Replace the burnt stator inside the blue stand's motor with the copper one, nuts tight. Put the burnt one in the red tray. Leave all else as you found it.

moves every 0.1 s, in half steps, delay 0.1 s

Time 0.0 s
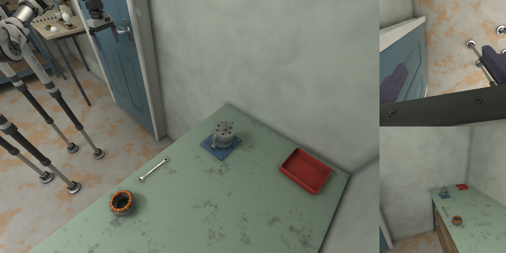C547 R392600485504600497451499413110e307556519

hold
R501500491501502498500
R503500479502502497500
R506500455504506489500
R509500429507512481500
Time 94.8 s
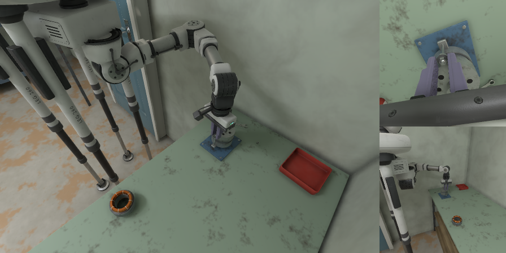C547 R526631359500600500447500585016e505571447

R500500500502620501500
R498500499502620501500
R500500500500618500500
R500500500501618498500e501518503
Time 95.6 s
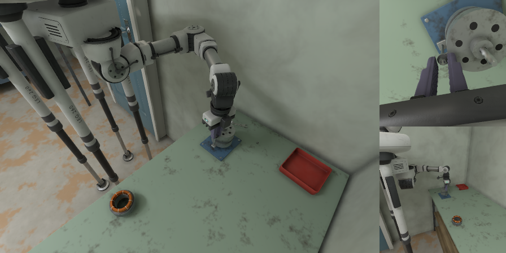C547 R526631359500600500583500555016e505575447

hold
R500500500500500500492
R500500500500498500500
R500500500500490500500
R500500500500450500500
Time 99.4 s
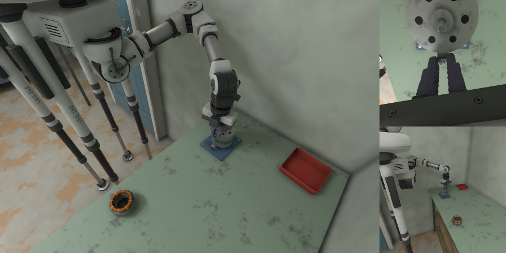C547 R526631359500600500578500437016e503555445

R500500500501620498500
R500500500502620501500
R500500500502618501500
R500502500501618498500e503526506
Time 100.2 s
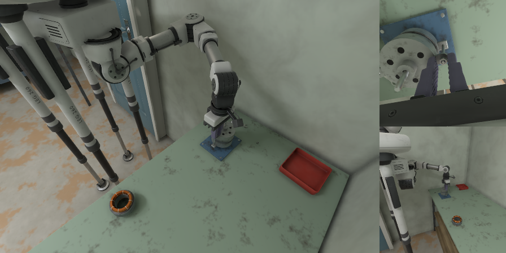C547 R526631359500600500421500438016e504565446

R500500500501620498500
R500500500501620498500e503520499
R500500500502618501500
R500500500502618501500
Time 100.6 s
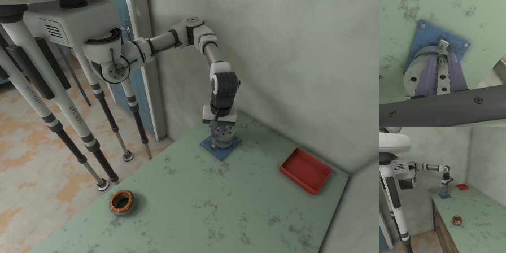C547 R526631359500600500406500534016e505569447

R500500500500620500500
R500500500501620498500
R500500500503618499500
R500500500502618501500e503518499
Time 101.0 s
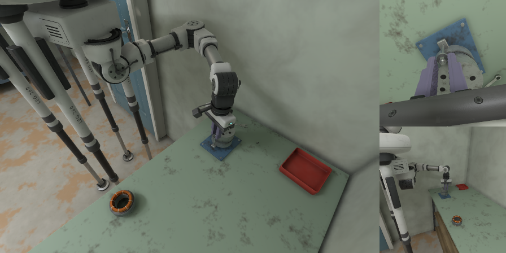C547 R526631359500600500457500590016e505571447

R500500500500620500500
R500500500500620500500
R500500500503618499500
R500502500501610498500
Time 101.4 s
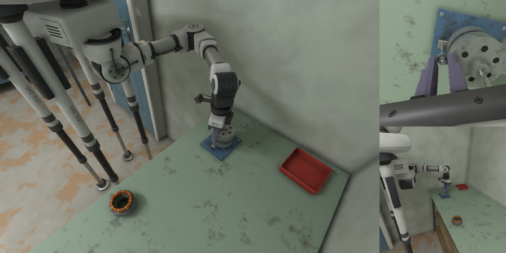C547 R526631359500600500544500590016e505574447

R500502500500570500500
R500500500
R500498500500504500500
hold
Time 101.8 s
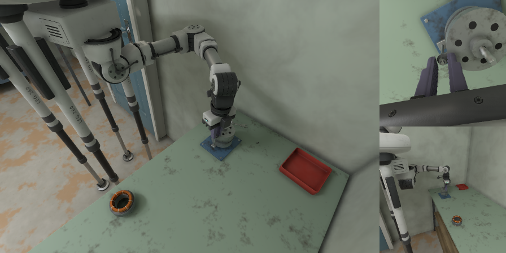C547 R526631359500600500584500555016e505575447

R500500500
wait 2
R500502500
hold
R500502500
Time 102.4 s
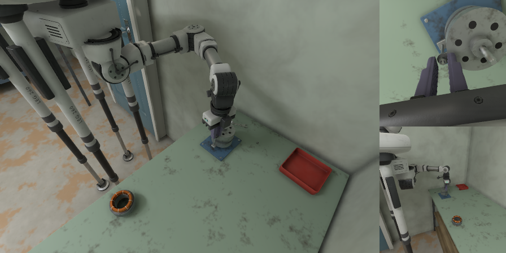C547 R526631359500600500584500555016e505575447

hold
hold
hold
R500500500500498500492
R500500500500490500500
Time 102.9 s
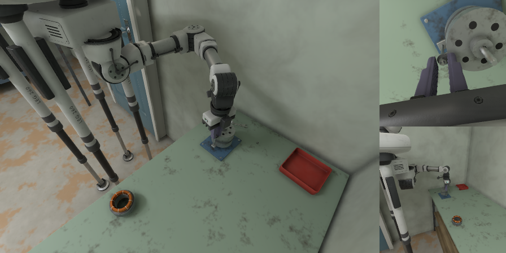C547 R526631359500600500584500555016e505575447

R500500500500450500500
R500500500500406500500
R500500500500384500500
R500500500500380500500e501498498
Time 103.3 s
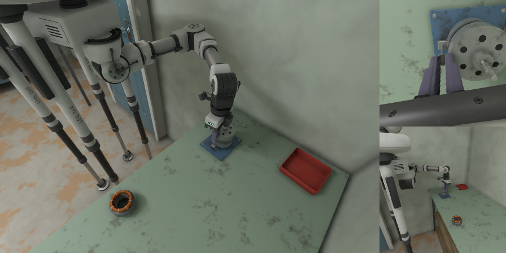C547 R526631359500600500549500587009e505574447

R500500500498382499497
R500500500498382499500
R500500500497380501500
R500500500497380501500
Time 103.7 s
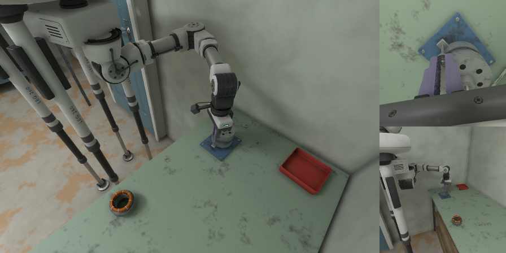C547 R526631359500600501462499593009e505572447

R500500500498380499500
R500498500500382500500
R500498500499382502500
R500500500498380499500
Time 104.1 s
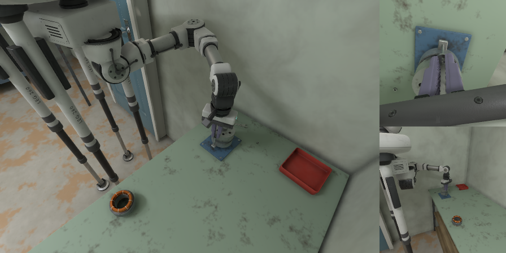C547 R526631359500600501404499528009e505569447

R500498500498380499500
R500498500498382499500
R500498500498382499500
R500498500498380499500
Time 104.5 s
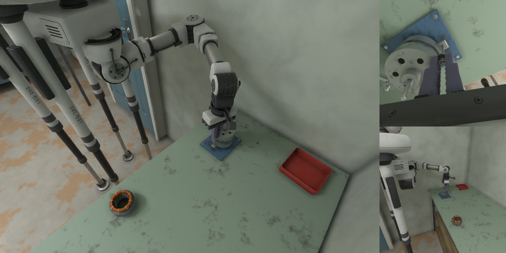C547 R526631359500600500425500433009e504565446

R500498500497380501500
R500498500497382501500
R500498500500382500500
R500498500500380500500e499482495
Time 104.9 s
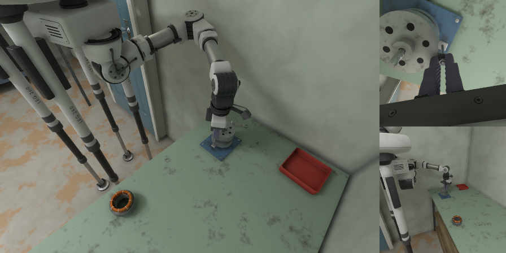C547 R526631359500600500494500400009e504562446

R500498500498380499500
R500498500498382499500
R500498500498382499500
R502498501499388502500
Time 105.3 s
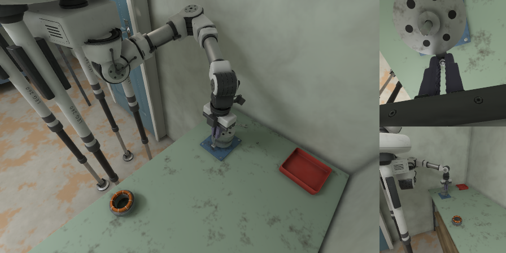C547 R526631359500600500575500433009e503557445

R502498501499430502500
R502498501500476500500
hold
hold
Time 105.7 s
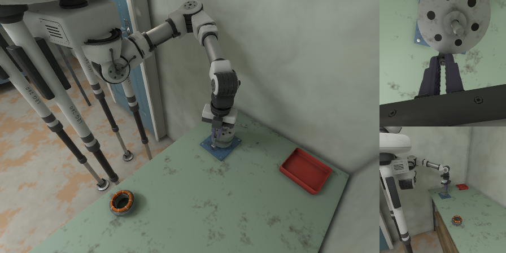C547 R526631359500600500595500470009e503554444

R500498500501502498507
R500498500501510498500
R500498500500552500500
R500500500500596500500
R500502500500614500500e505530508
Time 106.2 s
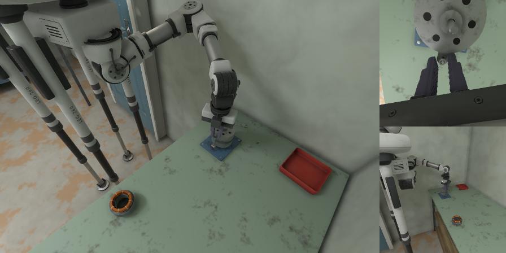C547 R526631359500600500584500446016e503556445

R500500500500618500500
R500500500501620498500
R500500500503620499500
R500500500503620499500e504522500
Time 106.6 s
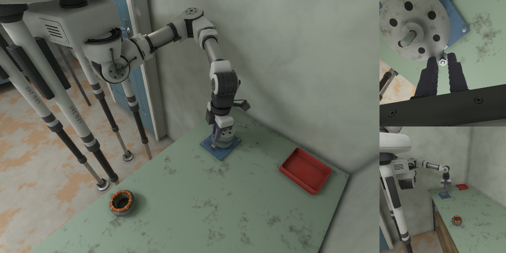C547 R526631359500600499522499402016e504560446

R500500500500618500500
R500500500500618500500
R500500500502620501500
R498502499502620501500
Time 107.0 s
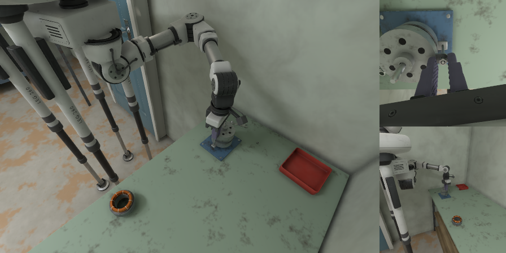C547 R526631359500600500429500430016e504565446

R500502500500618500500e502524504
R500500500501618498500
R500500500501620498500
R500500500502620501500
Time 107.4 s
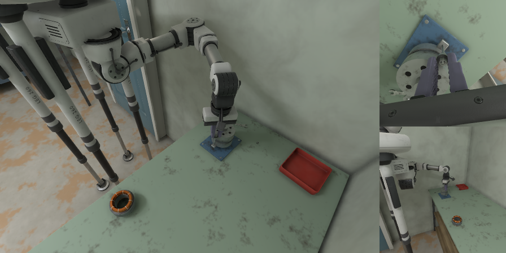C547 R526631359500600500400500500016e505568447

R500500500502618501500
R500500500500618500500
R500500500500620500500e501520503
R500500500503620499500
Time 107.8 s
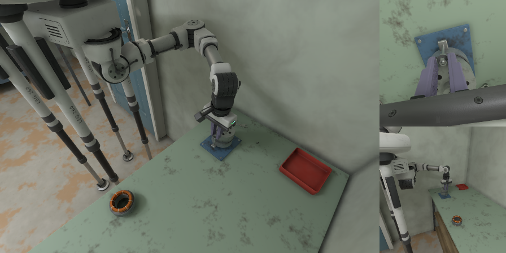C547 R526631359500600500438500579016e505571447

R500500500503618499500
R500500500500618500500
R500500500500620500500
R500500500502620501500
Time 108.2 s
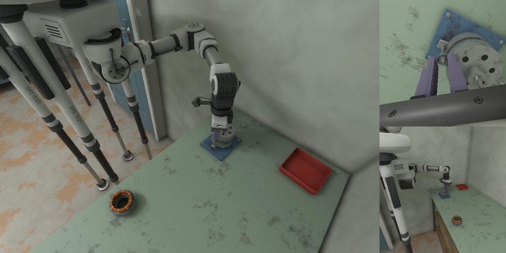C547 R526631359500600500534500594016e505574447

R500500500503610499500e502514501
R500500500500568500500
R500500500500524500500
R500502500500504500500
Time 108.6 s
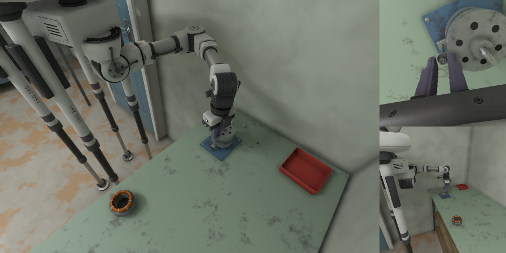C547 R526631359500600500583500556016e506576447

hold
R500500500500500500492
R500500500500498500500
R500500500500490500500
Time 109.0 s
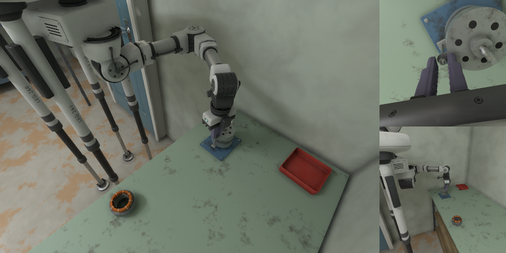C547 R526631359500600500584500555016e506576447

R500500500500452500500
R500500500500410500500
R500500500500390500500
R500500500498388499497
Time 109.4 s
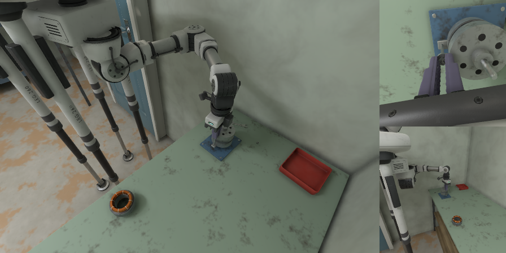C547 R526631359500600501551499586009e506575447

R498500499498388499500
R498500499499388502500
R498498499499388502500
R498498499498388499500
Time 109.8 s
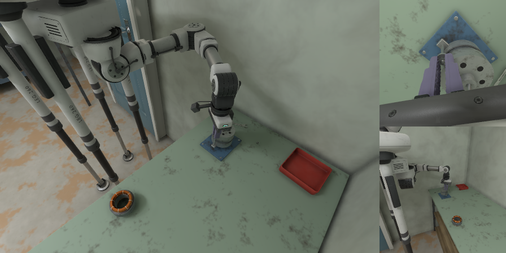C547 R526631359500600501469499595009e506573447

R498498499498386499500e498496503
R498500499497386501500
R498498499497388501500
R498498499498388499500
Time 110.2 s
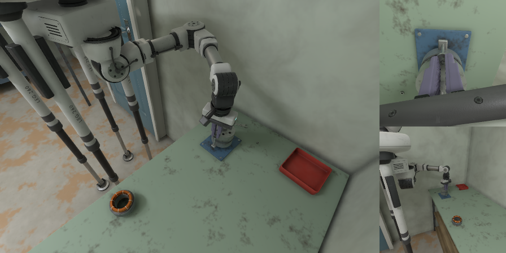C547 R526631359500600500408500539009e505571447

R499498497500388500500
R499498497497388501500
R501498498498388499500
R501498498498386499500
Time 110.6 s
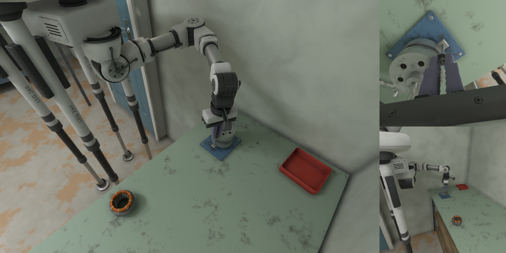C547 R526631359500600500410500457009e505568447

R501498498498386499500
R501498498498388499500e498492503
R501498498498388499500
R501498498498388499500
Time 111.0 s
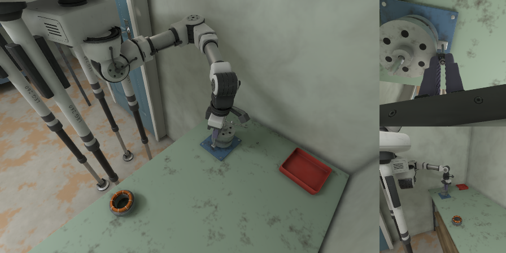C547 R526631359500600500484500401009e505565446

R501498498498388499500
R503498499498386499500
R502498501498386499500
R502500501498388499500
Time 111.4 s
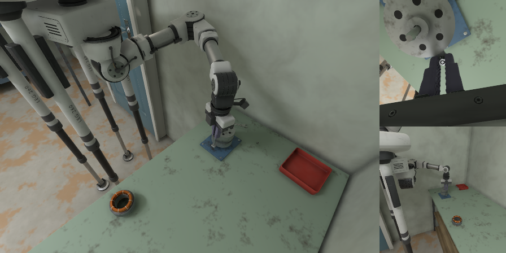C547 R526631359500600500555500416009e504562446

R500500500498388499500
R500500500500396500500
R500500500500434500500
R502500501500476500500
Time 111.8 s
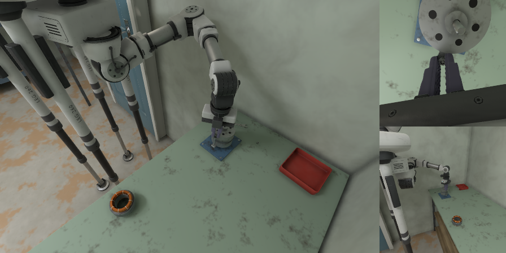C547 R526631359500600500598500479009e504558445

hold
hold
R500498500
R500494500
R500492500
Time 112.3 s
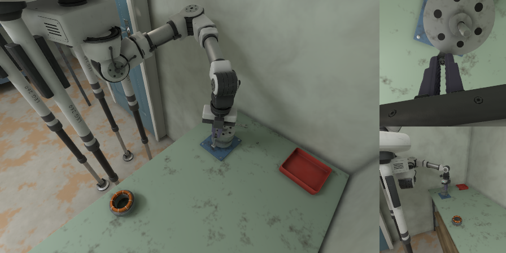C547 R526631359500600500599500483009e504557445

R500490500
R500492500
hold
hold
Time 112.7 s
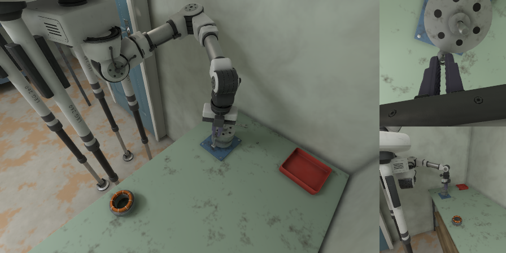C547 R526629359500600500599500483009e503556445

hold
R496490495500508500500
R490482489500520500500
R478494475500546500500e511512490
R466512464500568500500
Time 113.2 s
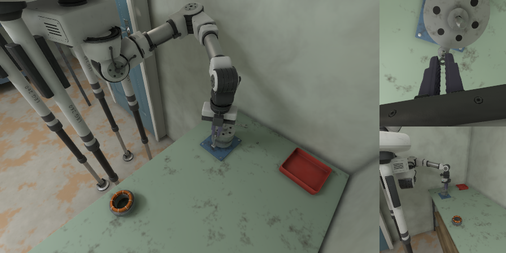C547 R525627358500600500597500476009e503555445

R465526461500582500500
R467530465500590500500
R468532467500594500500
R471532471500594500500
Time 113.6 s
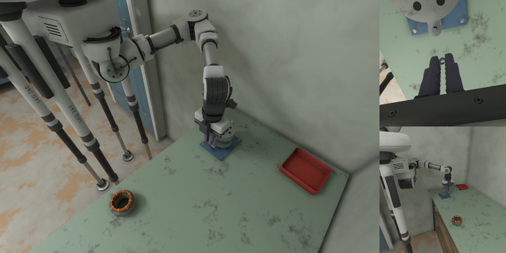C547 R518631350500600500567500426009e508561439

R472534472500592500500
R472536472501592498500e518532473
R472538472501592498500
R474540473500592500500
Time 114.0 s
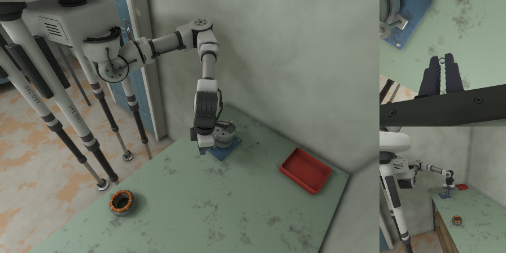C547 R511640343500600500494500400009e513568432

R476548474500588500500
R478552475500578500500
R486546485500552500500
R494534494500524500500
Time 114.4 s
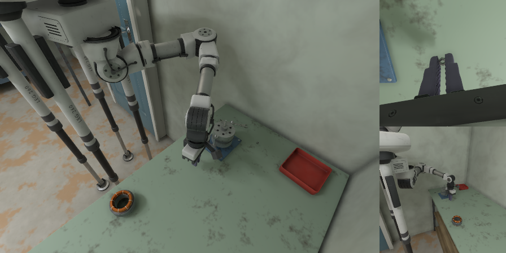C547 R506649338500600500442500419009e515572426

R498518499500508500500
hold
hold
hold
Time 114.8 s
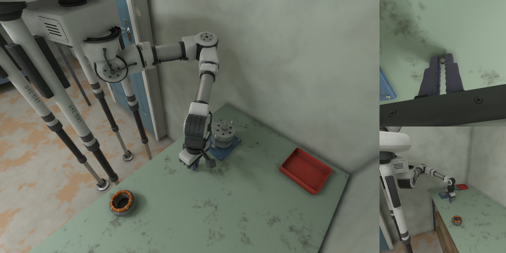C547 R505654338500600500433499426009e516575425

R502502501
R502506501
R502508501
R500508500501500498500
R500508500
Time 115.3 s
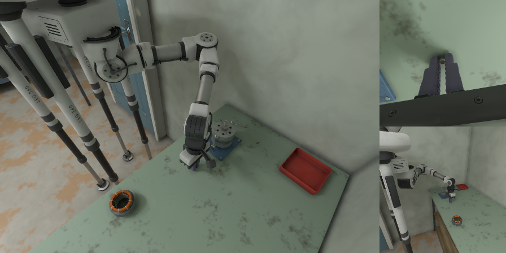C547 R505655338500600500433500426009e516575425

R499510502
R500500500
hold
hold
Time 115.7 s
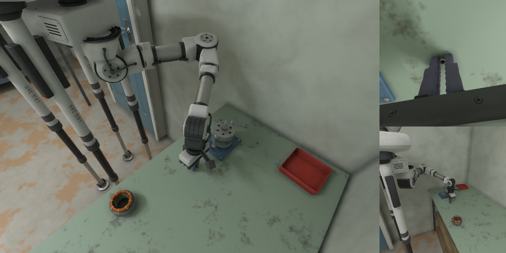C547 R505656338500600500433500426009e516576425

hold
hold
hold
R500500500500500500537
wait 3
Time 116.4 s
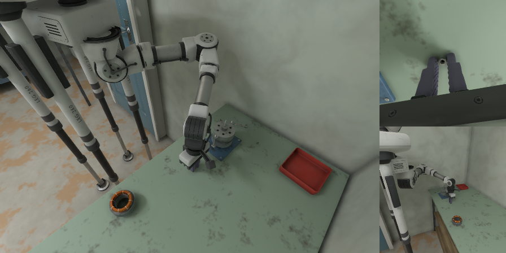C547 R505656338500600500433500426022e516575425

hold
hold
hold
R500490500
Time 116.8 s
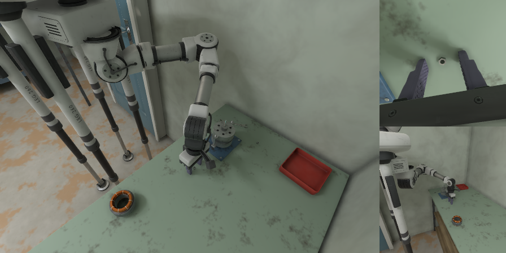C547 R505656338500600500433500426046e516575425

R502476501500498500500
R509450508497494494500
R523424520494488487500
R536408533492482482500
